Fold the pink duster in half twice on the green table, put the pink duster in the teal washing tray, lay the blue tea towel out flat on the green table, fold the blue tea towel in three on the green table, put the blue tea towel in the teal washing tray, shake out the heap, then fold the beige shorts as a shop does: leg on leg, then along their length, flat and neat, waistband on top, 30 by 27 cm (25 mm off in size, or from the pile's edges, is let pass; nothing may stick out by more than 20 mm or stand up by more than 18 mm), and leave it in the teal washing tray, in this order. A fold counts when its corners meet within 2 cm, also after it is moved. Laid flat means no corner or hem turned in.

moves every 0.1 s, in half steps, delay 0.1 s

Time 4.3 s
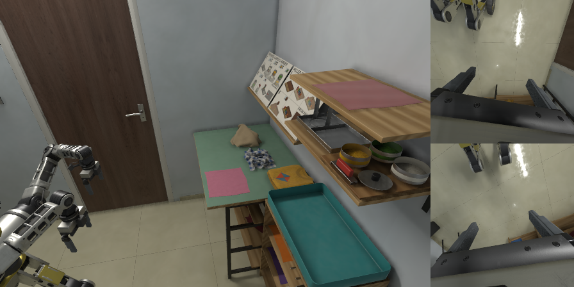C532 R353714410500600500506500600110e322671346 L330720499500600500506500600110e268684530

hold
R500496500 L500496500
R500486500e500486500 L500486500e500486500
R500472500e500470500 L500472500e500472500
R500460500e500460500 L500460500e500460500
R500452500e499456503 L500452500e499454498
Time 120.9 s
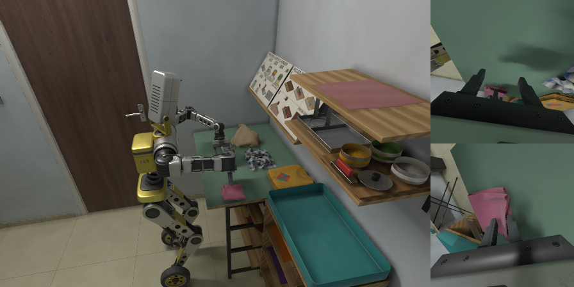C532 R513757532509585448486553584021e506685493 L502748588509585448599500516071e441693661

R498468510512500502505e503472488
R498466505514500503500e504474474
R497466503519500503515
R496468500523500503500
R498470494526500504513
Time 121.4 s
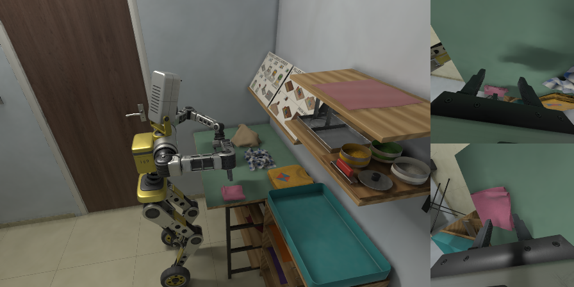C532 R512748535508590458486543589046e507679489 L502748588509585448599500516071e441693661

R499474487527500506500
R498478481527500506511
R499480477524500505500
R500484474521500504510
R501486471519500503500
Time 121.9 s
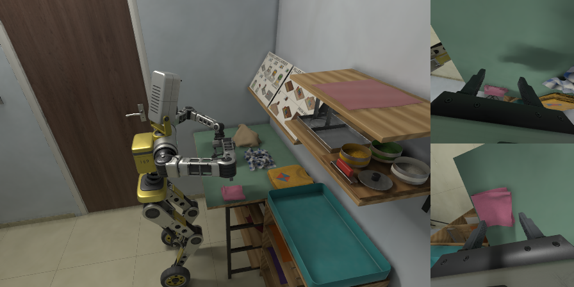C532 R511741531504598481484519597070e505676470 L502748588509585448599500516071e441693662

R500490470517500504507
R501492471514500503500
R502494475512500503503
R501496482510500502500
R501498487507500501500
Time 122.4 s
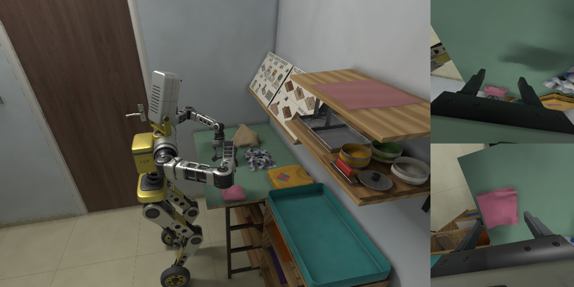C532 R511738523501600496484504599090e500677454 L502748588509585448599500516071e441693662

R500500491
hold
hold
hold
R503500488505502502500 L500498489502500499496
R506502473512502502497 L501498478504500500491
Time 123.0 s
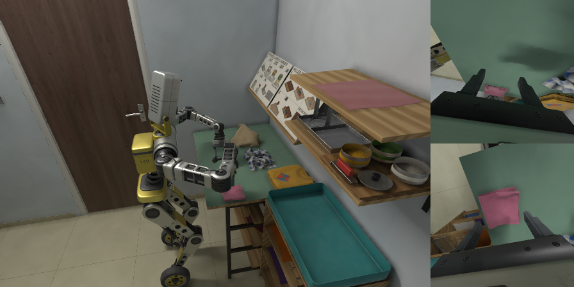C532 R511738521500600500484500599090e499677451 L502748588509585448599500516071e441693662

R509504461519500503500 L501498467510500502500
R511504454521498504500 L501498458512500503494
R512504447526500504500 L501498452514500503500
R512506442528500503496e434508428 L499500448514500503492e556494467
R512508442530500504500e434504437 L500500445516500502500
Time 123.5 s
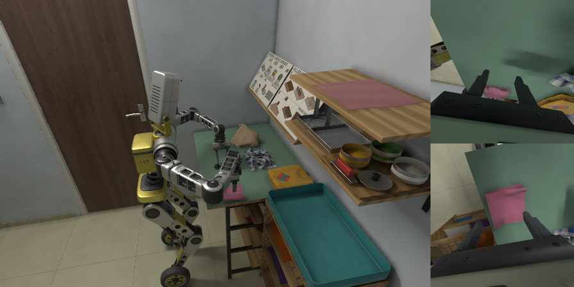C532 R514739510497598517484483597087e488681434 L502748579507589455599500516056e450694657

R514510446531500506500 L499500444518500501493
R512510453534500507500 L499500444519500503500
R509510461533500505495 L499500444517500504497
R506514469533500505500 L500500445516500502500
R506514478533500505497 L500502445514500503500
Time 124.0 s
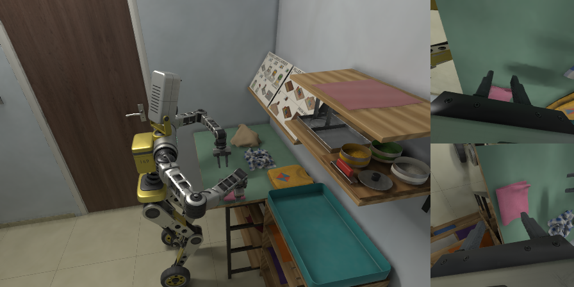C532 R517742497493589546486453587078e471683421 L502748563505595470599500516038e467692644

R505518481533500505500 L499504444514500503500
R505520482533500505500 L499504442514500503495
R504524485535500505500 L499504442512500503500
R503526486535498505495 L498506444512500502500
R503526488533498505500 L497506449513500501500e530488433
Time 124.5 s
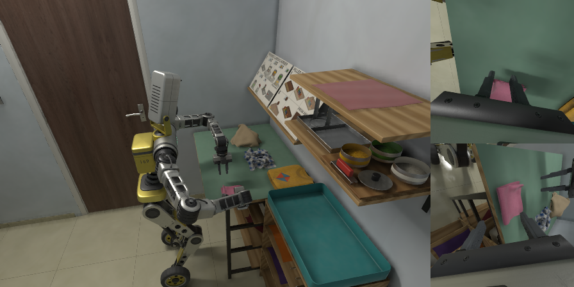C532 R518747491489569572490428568075e465687418 L502748548502599484599500516033e480692626

R504526489533500505497 L499506452513500501496
R502526490533500505500 L499508457512500503500
R501526493533500505500 L497508464512500503500
R502524495535500505500 L500508474510500502500
R503524497535500505500e510556524 L500510480507500501500
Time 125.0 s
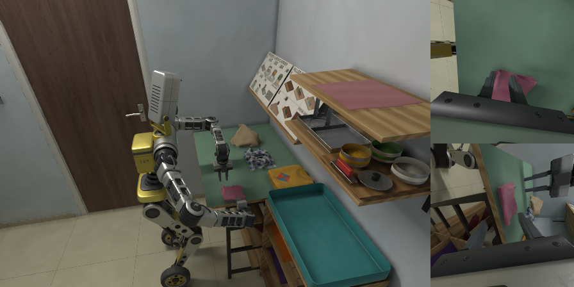C532 R519754488485542589494409542067e468694420 L501750535500600496599500517029e486690608

R503522497533500505500e506568528 L500514485
R501522497533500505497e502572534 L501516487
R501520497530500504500e503568538 L500516489
R499518498526500504500e503558538 L501514493
R500514500519500505500e505542533 L500512496
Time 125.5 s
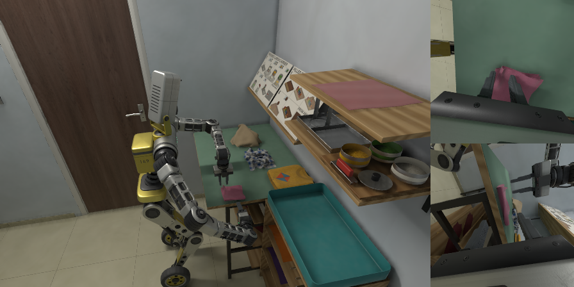C532 R520760487484512598498401512064e470712429 L501754531500600499599500517029e487692601

R500510500514500503500e505530526 L499508498
R500504500507500501500 L500504500
hold
hold
L500508500500500500497
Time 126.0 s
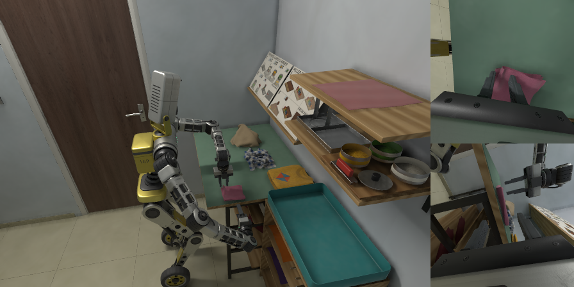C532 R520762487484500599500400500064e471719434 L502756530500600499599500516029e486693601

L501518502
L499520503
L501518502
L501512502
hold
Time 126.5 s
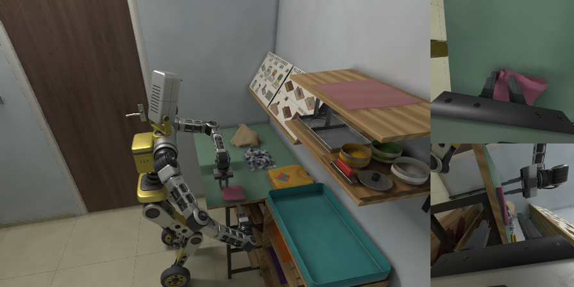C532 R520762487484500599500400500064e471719434 L502760531500600499599500517026e486695601

hold
hold
L500500500500500500495
hold
hold
hold
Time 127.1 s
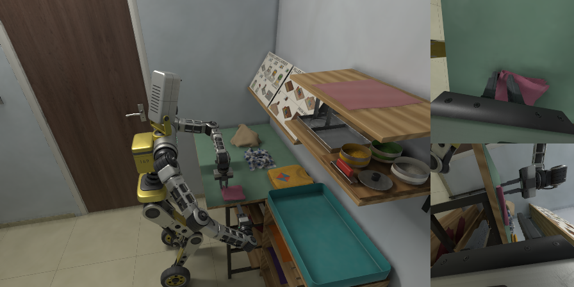C532 R520762487484500599500400500064e471719434 L502760531500600499599500516021e486695601

L500500500500500500490
hold
hold
hold
L500500500500500500494
L500500500500500500494
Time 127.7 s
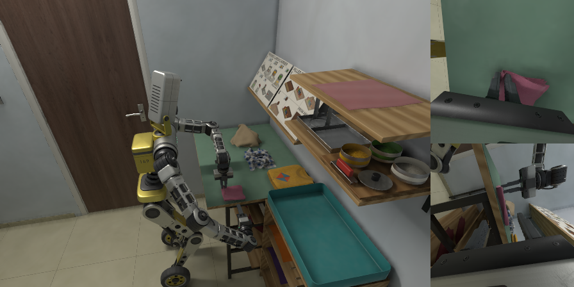C532 R520762487484500599500400500064e471719434 L502760531500600499599500517003e486695601

L500500500500500500504
hold
L498500501500500500495
hold
L500500500
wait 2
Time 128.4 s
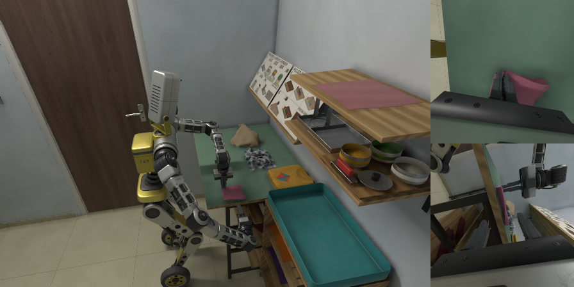C532 R520762487484500599500400500064e471719434 L501760531500600499599500517004e486695601

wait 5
L497500499
L495500498
L493500499
L491500500
L491498500
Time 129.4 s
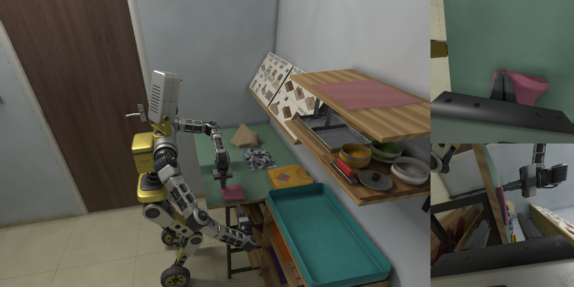C532 R520762487484500599500400500064e471719434 L501760531500600499599500516002e486695601

L493498499
L495498498
L496500500
L497500499
hold
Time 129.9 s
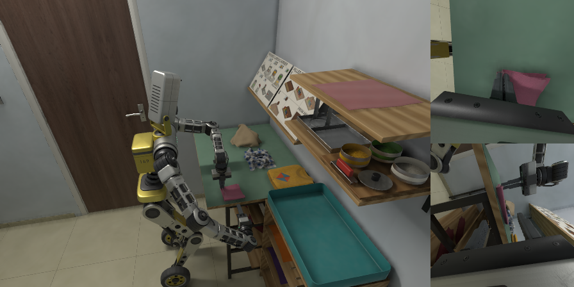C532 R520762487484500599500400500064e471719434 L499760530500600499599500516002e486695601

hold
L500492500500500500512
L501484502500500500517
L502478504
L502476506500500500515
L508482514
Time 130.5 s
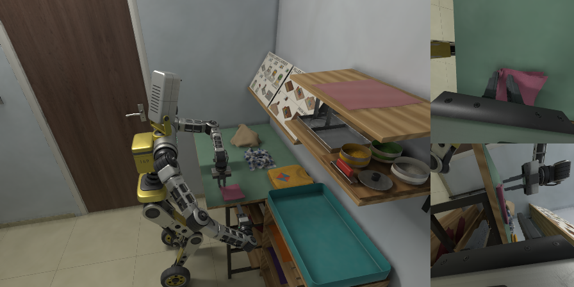C532 R520762487484500599500400500064e471719434 L499757531500600499599500516019e486694602

L514490522500500500509
L518496527
L520498526500500500509
L520500526
L520500526500500500510
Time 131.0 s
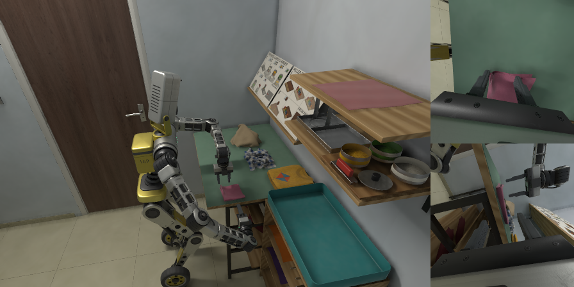C532 R520762487484500599500400500064e471719434 L502754536500600499599500517052e486692607

L521500528
L518502527500500500504
L512510523
L507516517
L506516513
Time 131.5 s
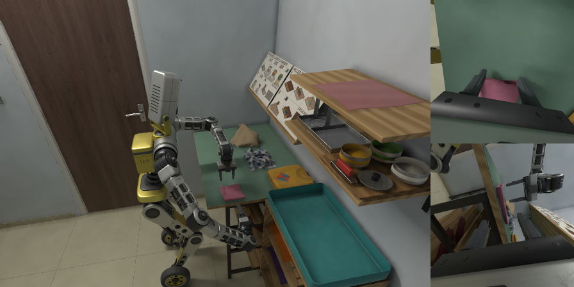C532 R520762487484500599500400500064e471719434 L507755543500600499599500517066e485692612

L504512509
hold
L500502500502500499503
hold
L500500500500500500500
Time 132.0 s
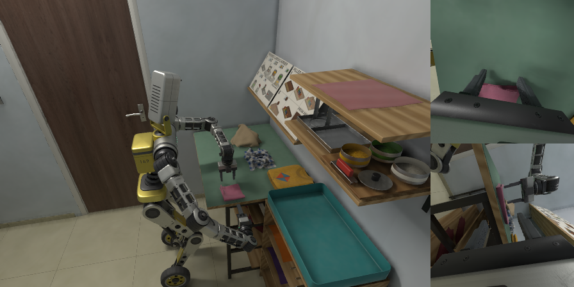C532 R520762487484500599500400500064e471719434 L508758545500600500599500517067e484693613

hold
hold
hold
L499504498e502492499
L499508498e501496497
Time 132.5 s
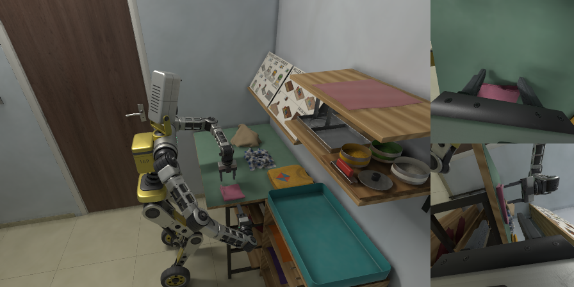C532 R520762487484500599500400500064e471719434 L508758545500600500599500517069e484693613

L500510500
L500514500
L501516497
L501516497
L502514495
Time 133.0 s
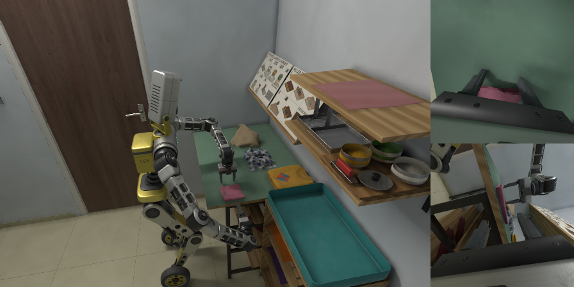C532 R520762487484500599500400500064e471719435 L508761545500600500599500517069e484694612

L502512490
L503508486
L502504484
L501500482
L503500481
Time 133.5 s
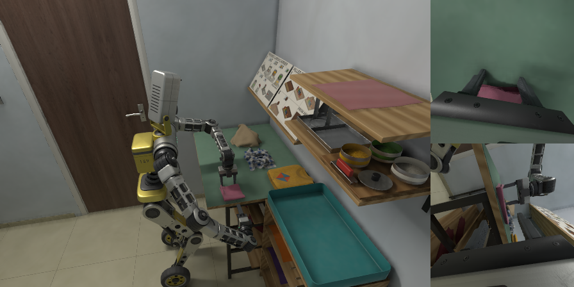C532 R520762487484500599500400500064e471719434 L509763542500600500599500516069e484696609

L504500483
L504500483
L504500483
L503500481500500500497
L502500484500500500496
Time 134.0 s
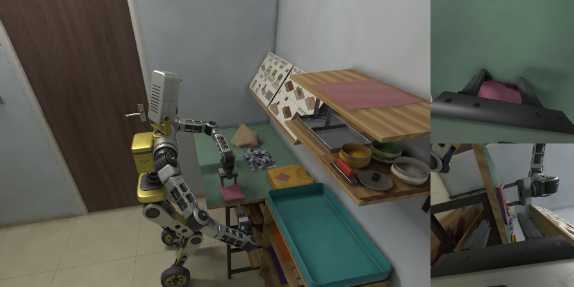C532 R520762487484500599500400500064e471719434 L510764537500600500599500517069e485696604

L501500487500500500509
L502500490
L503500492
hold
hold
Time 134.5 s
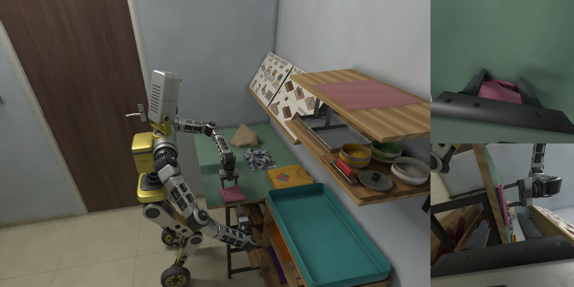C532 R520762487484500599500400500064e471719434 L510764534500600500599500517068e486696601

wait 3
L501500497
L499500494
L500500489
L502500488
L503500488
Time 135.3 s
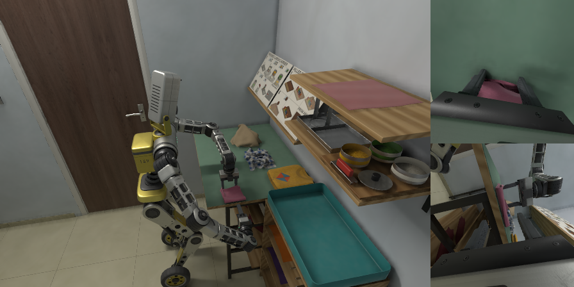C532 R520762487484500599500400500064e471719434 L510763532500600500599500517068e486697599

L503500486
L503500486
L503500488
L502500488
L502500488
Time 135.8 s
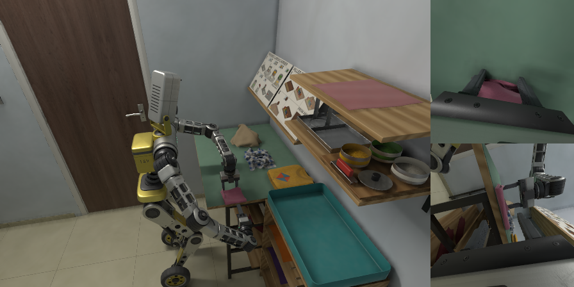C532 R520762487484500599500400500064e471719434 L511763529500600500599500517068e486697596

L500500491
L501500493
hold
hold
hold
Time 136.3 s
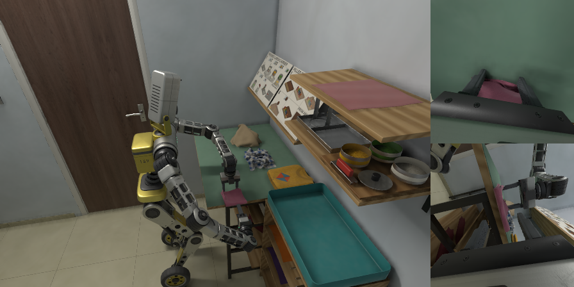C532 R520762487484500599500400500064e471719434 L511763527500600500599500517068e486697593

R500500504
R498500510500500500496
R496500515e490508498
R496500517500500500497e488510498
R496500521e491508500
R494498522500500500496e490506498
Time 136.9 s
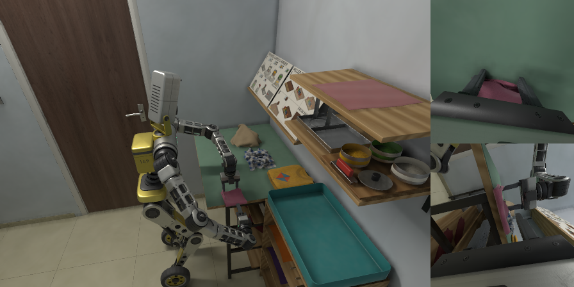C532 R519762490484500599500400500057e469720434 L511764527500600500599500517068e486697594

R494500522e491508500
R496500521500500500495e492508501
R497500523e492508501
R496500521500500500495e492508501
R495500519e493508503
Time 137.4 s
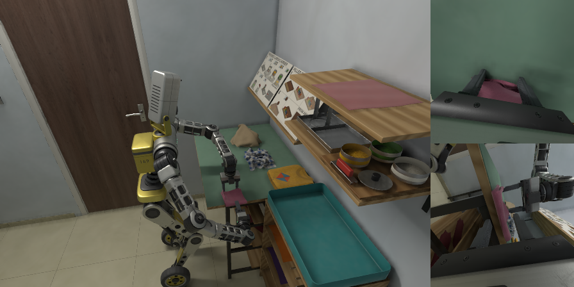C532 R518762496484500599500400500048e467722434 L511764527500600500599500517068e486697594

R496500517500500500497e493508503
R499500513e495508504
R498500510e494508502
hold
R501500502
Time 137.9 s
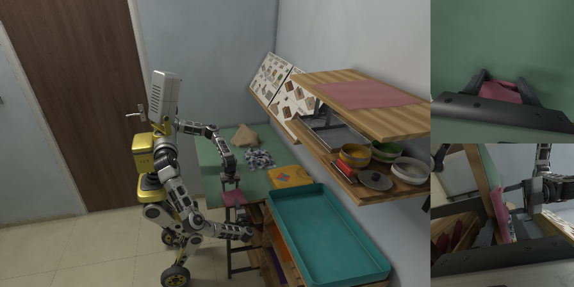C532 R517762500484500599500400500040e465724435 L511764527500600500599500517068e486697594

hold
hold
R500500500500500500493
hold
hold
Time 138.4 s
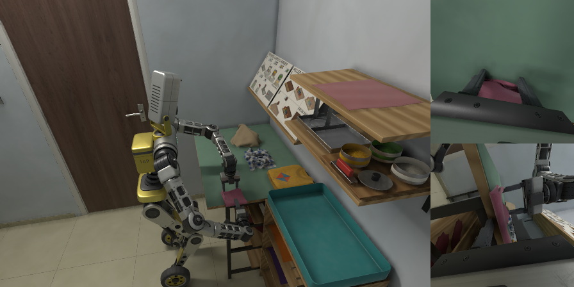C532 R517762500484500599500400501033e465725435 L511763527500600500599500517068e486697594

hold
R500500500500500500487
Re493508505
R500502500500500500488
hold
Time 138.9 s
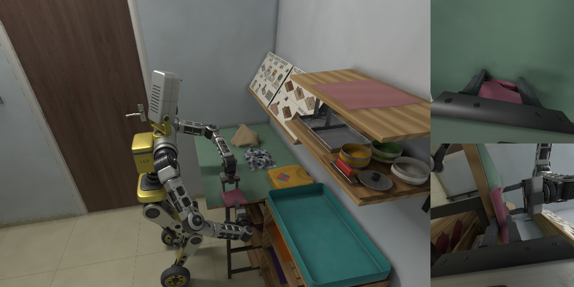C532 R517762500484500599500400500008e465725436 L511763527500600500599500517068e486697594

R500502500e495508504
hold
hold
hold
R500500500500500500495
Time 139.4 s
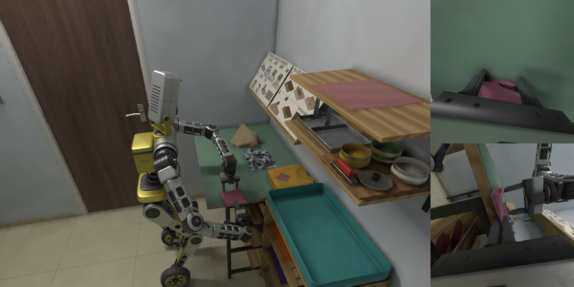C532 R517762500484500599500400501006e464727436 L511764527500600500599500517068e486697594

hold
Re495506504
hold
hold
hold
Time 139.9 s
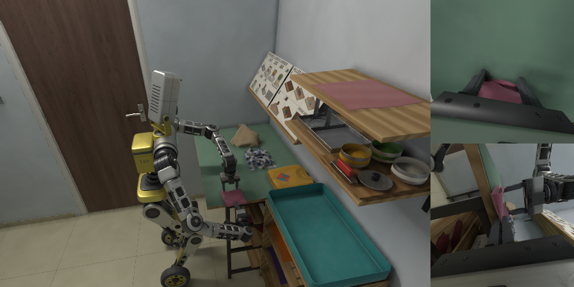C532 R517762500484500599500400501003e463727437 L511764527500600500599500517068e486697594

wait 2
L498500510
L496498521
L494494531
L494490535e501488537
L495480535e501478539
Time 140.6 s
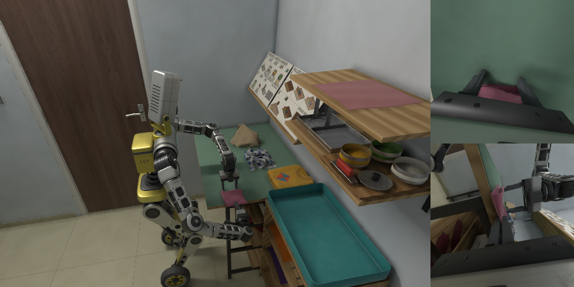C532 R517762500484500599500400500003e463727437 L510763532500600500599500517068e486697598

L496468532500500500503e501476537
L498460525e499480529
L500456520500500500506
L501456517
L501456517500500500509
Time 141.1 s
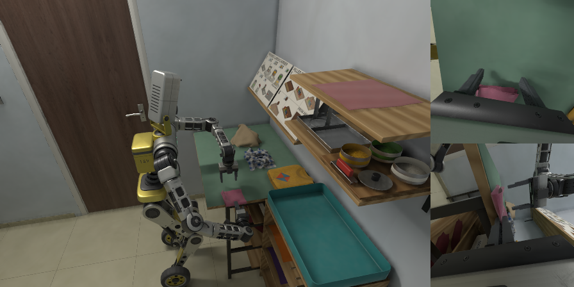C532 R517762500484500599500400500003e463727437 L510753539500600499599500517077e486691607

L505462515
L510468513501500502504
L508474509
L507482506
L503490503
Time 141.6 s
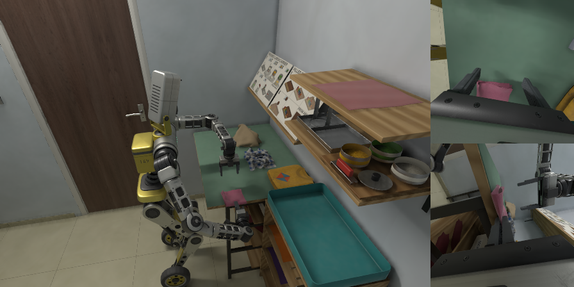C532 R517762500484500599500400500003e463727437 L511744543500600499599500517090e486686610

hold
hold
hold
R498496501496500500500 L500496511500494500500
R499492503491500500500e490496487 L500490524500488500500
R500488504486500497500e487494484 L500484535499482498500
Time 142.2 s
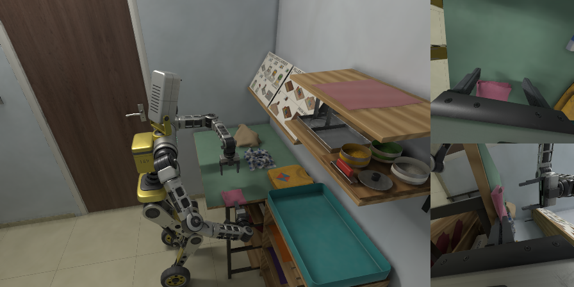C532 R517762500484502599500400502003e463727436 L512743544500600500598500518090e486686611

R499486503483500496500 L499482542500476500500
R499482503481500497500 L499480548500472500500
R500480504479500496500 L498480551500470500500e484486544
R501478506477500497500 L496478552500470500500e482482545
R499476507477500497500 L494480553500468500500
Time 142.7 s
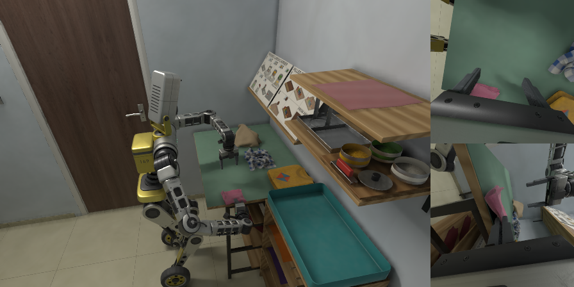C532 R517758502484518597497402518003e461722430 L511738555500600499591500540090e482683622

R498476505476500495500 L494482553501468502500
R500476504476502495500 L496482550501468502500
R501476506473504499500 L493484549500470500500
R501476508471508499500 L490486548500474500500
R500476511470510500500 L490488548500474500500
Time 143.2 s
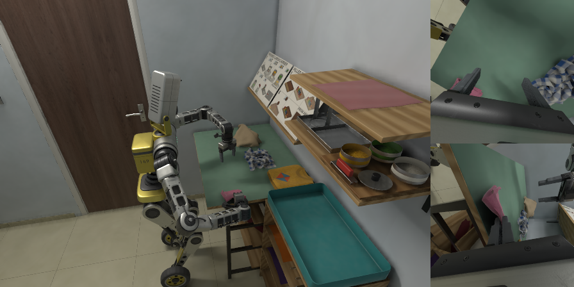C532 R517751503486541590495409540003e461712424 L510733569500600499575500566090e476680634

R500474511470510500500 L489488546502474499500
R501474513468510501500 L489488546503476501500
R503474512468510501500 L489488546501476502500
R502472510470510502500 L489490544500474500500
R502472510470510502500 L488490542500474500500
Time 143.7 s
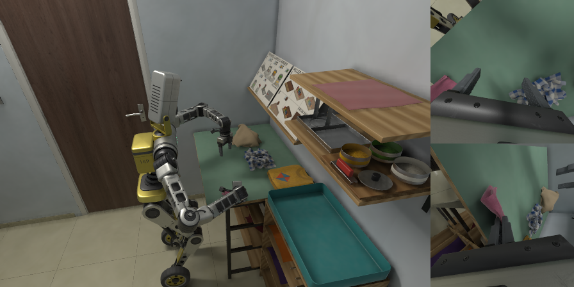C532 R517744507494566575500425566003e463703421 L507729582500600500558500582090e469679644

R502472510470510500500e518494505 L490490542500476500500e471490528
R503472507468510501500e536488517 L489490540500476500500e470488526
R504472505468510501500 L488492538500474500500
R507472501470512500500 L489492535500474500500
R508470499476518500500 L492490532500478500500
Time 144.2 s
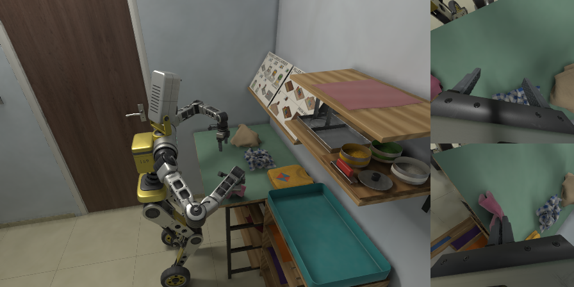C532 R518736509500585553507447584003e472700425 L504727594501600500536500593090e460678652

R509468496482524499500 L491492530501480502500
R512470493486528497500 L491492530501482502500
R518470492489530496500 L492492527500484500500
R521468489492530497500 L492492527500484500500
R524468485492530497500 L491492526500482500500
